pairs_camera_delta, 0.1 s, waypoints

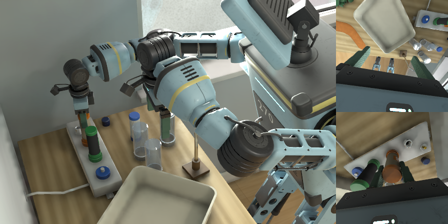R -301 30 1617, 1 78 63, -19 -61 77, 41. L -26 20 1195, 1 77 63, -33 -60 73, 110. Base. Camera 1201, -1 -77 -63

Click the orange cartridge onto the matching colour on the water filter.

R: position x=+1 y=+1 z=+2 rotation rx=+0.7 ry=-0.3 rz=+0.6 grip=+19 | L: position x=+0 y=+2 z=+1 rotation rx=+0.0 ry=+0.2 rz=-0.1 | base forward=+0 left=+0 turn_left=+0.0
